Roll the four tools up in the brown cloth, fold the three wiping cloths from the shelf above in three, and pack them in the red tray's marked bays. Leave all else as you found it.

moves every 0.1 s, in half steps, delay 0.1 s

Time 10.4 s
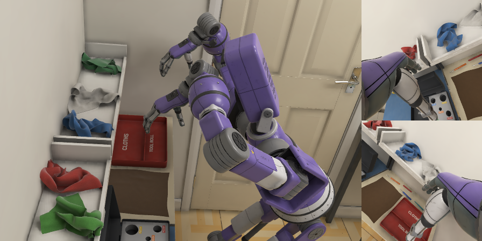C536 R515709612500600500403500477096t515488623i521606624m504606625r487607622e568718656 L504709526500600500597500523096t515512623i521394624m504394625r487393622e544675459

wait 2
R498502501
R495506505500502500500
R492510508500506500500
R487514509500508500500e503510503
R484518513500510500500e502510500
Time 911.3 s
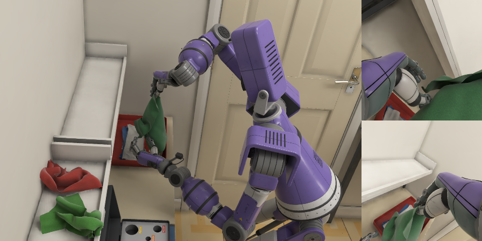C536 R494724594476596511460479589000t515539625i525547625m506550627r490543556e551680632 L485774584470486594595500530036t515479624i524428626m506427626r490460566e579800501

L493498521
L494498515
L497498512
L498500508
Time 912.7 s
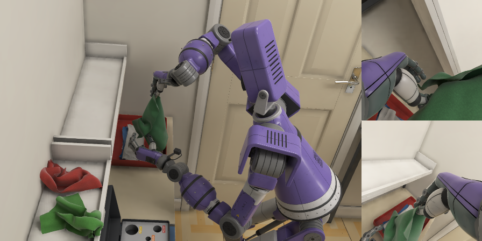C536 R494724594476596511460479589000t515539625i525547625m506550627r490543556e551680632 L483773589470486594595500530036t515479624i524428626m506427626r490460566e577799506

Lt500494500i500506500m500505500
Lt500495500i500506500m500506500
Lt500495500i500506500m500505500
Lt500496500i500506500m500506500
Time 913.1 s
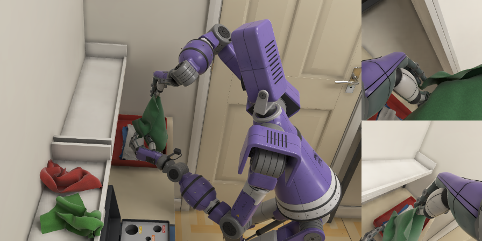C536 R494724594476596511460479589000t515539625i525547625m506550627r490543556e551680632 L483773589470486594595500530022t515472625i524435626m506434626r490460566e577799506

Lt500496500i500506500m500506500
Lt500495500i500506500m500506500
Li500506500m500506500
Lt500495500i500507500m500506500
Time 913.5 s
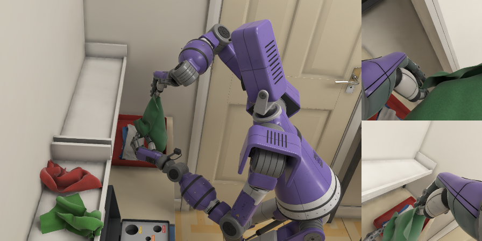C536 R494724594476596511460479589000t515539625i525547625m506550627r490543556e551680632 L483773589470486594595500530009t515467625i524443626m506441626r490460566e577799506

Lt500495500i500507500m500506500
Lt500495500i500507499m500506500
Lt500495500i500506498m500506499
Lt500494499m500506499
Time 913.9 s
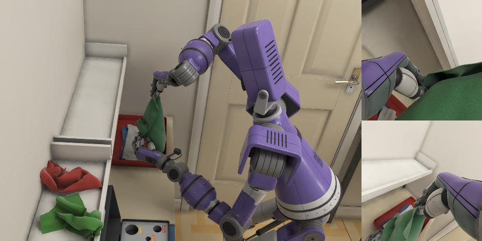C536 R494724594476596511460479589000t515539625i525547625m506550627r490543556e551680632 L483773589470486594595500530000t515462625i524450626m506448626r490460566e577799506

Lt500492499
Lt500494499i498501500m500502499
Lt501488496i497505498m500505497r500500499
Lt501482493i496509497m499508495r500500497
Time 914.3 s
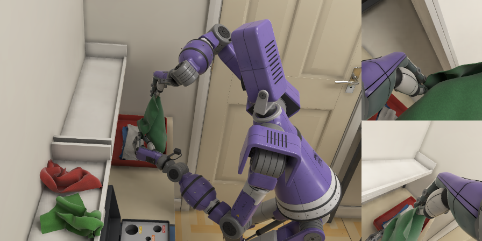C536 R494724594476596511460479589000t515539625i525547625m506550627r490543556e551680632 L483773589470486594595500530000t515461626i525449626m506450626r490460566e577799506

Lt502479492i497511496m499510495
Lr500500497
Lm499509495r500500497
hold
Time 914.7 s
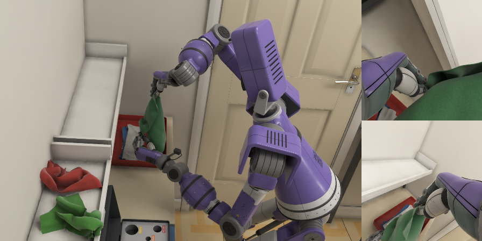C536 R494724594476596511460479589000t515539625i525547625m506550627r490543556e551680632 L483773589470486594595500530000t515459625i525451625m507451626r490460562e577799506

Lt502480492r500500497
Lm499509495r500499497
hold
Lr500499498
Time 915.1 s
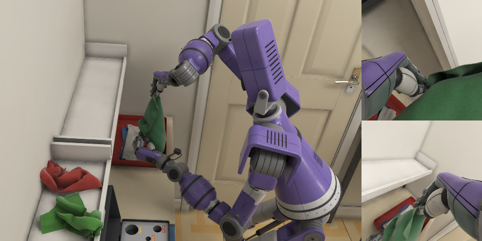C536 R494724594476596511460479589000t515539625i525547625m506550627r490543556e551680632 L483773589470486594595500530000t514459625i525452625m506451625r490459558e577799506

Lr500499498
hold
Lr500499499
Lr500499499
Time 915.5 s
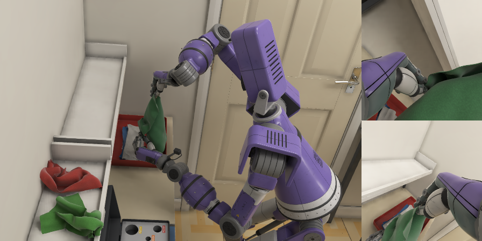C536 R494724594476596511460479589000t515539625i525547625m506550627r490543556e551680632 L483773589470486594595500530000t514459625i525452625m506451625r490458556e577799506

hold
hold
hold
hold
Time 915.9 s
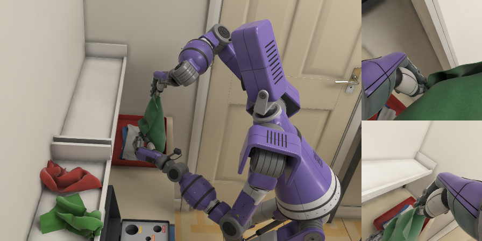C536 R494724594476596511460479589000t515539625i525547625m506550627r490543556e551680632 L483773589470486594595500530000t514459625i525452625m506451625r490457556e577799506

hold
R500500502500498500500 L501498494498502500500
R499500506500496500500 L503496486494504499500
R498500508500492500500t502523491e511496513 L504494478492506498500
R498500510500488500500 L505492472488508497500
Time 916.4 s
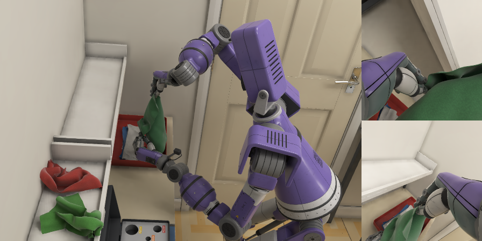C536 R494724595476596511458479589000t515539625i525547625m506550627r490543556e551680633 L483773588472488595596500529000t514459625i525452625m506451625r490457556e575799503

R498498514500484502500 L506490467486510497500
R498500516500484502500 L506488462484510496500
R496500516500484502500 L506488462483510496500
R494500515500482502500 L505488464482510497500
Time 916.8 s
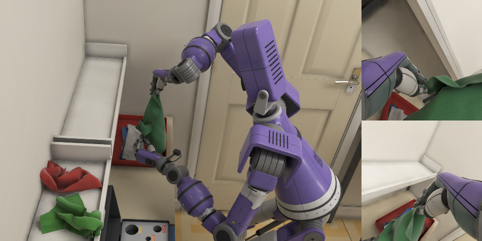C536 R493724597474596509450479584000t515539625i525548625m506550627r490543556e555680638 L485771581477497597597500523000t514459625i525452625m506451625r490457556e568796488

R496500516500482502500 L506486469482510497500
R497500518500484500500 L505480472480510499500
R496500516498484500500 L503478480480508499500
R494500515498484501500 L502476484479508501500
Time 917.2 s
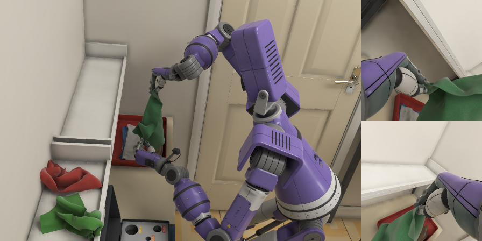C536 R493724600473596505440479578000t515539625i525548625m506550627r490543556e558682644 L486769575484510598599501516000t514459625i525451625m506451625r490457556e560788474

R496500517500484502500 L502474490479508501500
R497500518500484502500 L502472492477506500500e451446467
R496500516498482501500 L502474492477506502500
R496502516498482501500 L502474492477506502500
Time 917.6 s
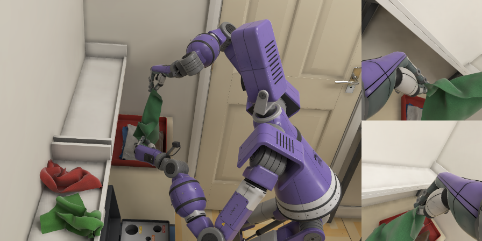C536 R492724604471596501432479570000t515539625i525548625m506550627r490543556e562685650 L487764572488525596599503511000t514459625i525451625m506452625r490457556e550778466

R496502516498482501500e515530531 L502474492477506500500
R496502517498484500500e515530531 L502470492477506500500
R495504519498484500500e517528529 L501474494477506502500
R496504517498484501500 L500472494477506502500
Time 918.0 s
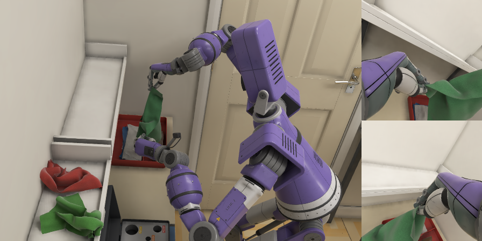C536 R491725607471596496424480562000t515539625i525548625m506550627r490543556e565690656 L487760570491540591600506507000t514459625i525451625m506452625r490457556e542768462

R497506518498484501500 L501474494477506500500
R497506518498484500500 L501472494479506501500
R496506517498484500500 L501474496479506503500
R496506516496484499500 L501474496477506502500
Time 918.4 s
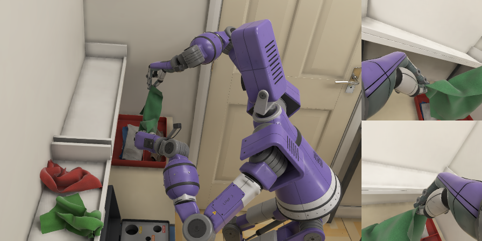C536 R490726610472596492417480553000t515539625i525548625m506550627r490543556e570694662 L488755569494553584600508502000t514459625i525451625m506452625r490457556e536759461

R498506516496484499500 L500474498477504502500
R497506518496482501500 L500472500477502502500
R495506519498482501500 L499474504477500502500
R495506519498484501500 L500474506476500504500
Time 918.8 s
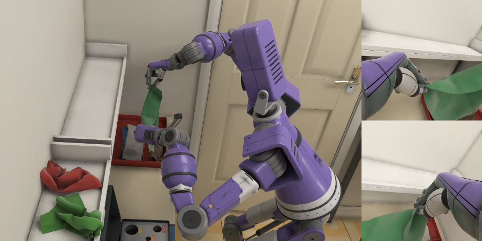C536 R489727613473595486412482543000t515539625i525548625m506550627r490543556e574698666 L488750568495566575599510498000t514459625i525451625m506452625r490457556e530752464

R496508517496484499500 L500474506476500504500
R498508516496484499500 L500474506478498505500
R496508516496484499500 L500474508478498505500e470460529
R497510514496484501500 L500474508476498504500
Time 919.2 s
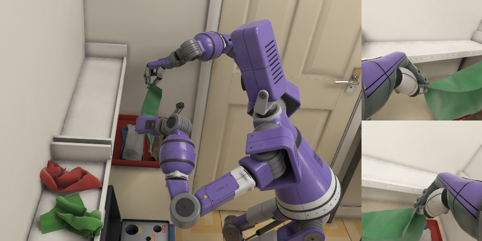C536 R489728617476595481407483533000t515540625i525548625m506550627r490543556e578702669 L488745569493577563599512496000t514459625i525451625m506452625r490457556e524746470

R497514514494484500500 L498474508476498504500
R497516512494486499500 L500476508478500505500
R496518509492486498500 L502474509478500505500
R497520505492486498500 L500474506476498504500
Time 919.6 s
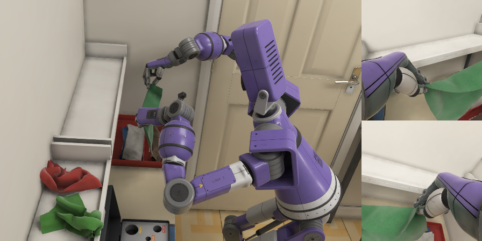C536 R488731619478594475404484523000t515540625i525548625m506550627r490543556e581705671 L487740570490586550599515495000t514459625i525451625m506452625r490457556e518738477

R497522505492488498500 L500476508476498504500
R497522505490488498500 L500476508478500505500
R497522503490488498500 L500476508478500505500
R497524503490488498500e505510503 L500476508478498505500
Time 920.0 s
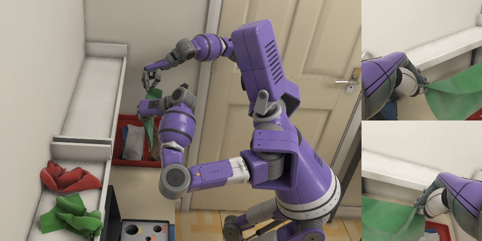C536 R487735620482593468402486515000t515540625i525548625m506550627r490543556e582709672 L487736571486592536598517493000t514459625i525451625m506452625r490457556e514730484

R497524503490488498500e505508503 L500476508478498505500
R497524503490488498500 L500476508476500504500e495442530
R495524503490488498500 L500476508476500504500e497434526
R495524503492488498500 L500478506478498505500e500436523
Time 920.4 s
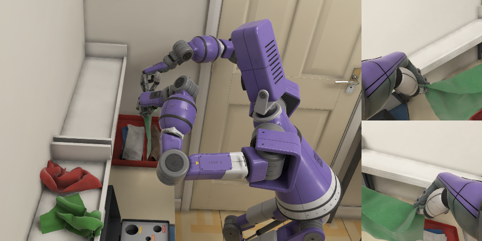C536 R487740620487591460401489507000t515540625i525548625m506550627r490543556e583711673 L487731572483596521598519491000t514459625i525451625m506452625r490457556e512721491

R498520501492490498500 L500480506481498503500e501444519
R498516501494492499500 L500482506484500504500e504454516
R498512501494494499500 L499486504487500503500e505462514
R498510500496496499500 L500492502491500502500e504474507
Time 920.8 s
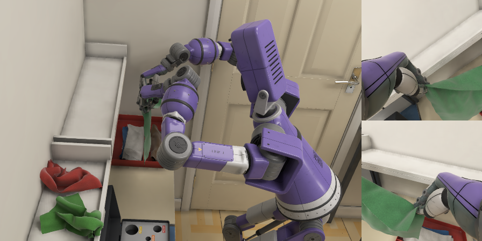C536 R486744620492589455400491500000t515540625i525548625m506550627r490543556e583713673 L487727573480598507597521489000t514459625i525451625m506452625r490457556e513709495

Le503482505
L500498500498500500500
R500498500 L500498500
hold
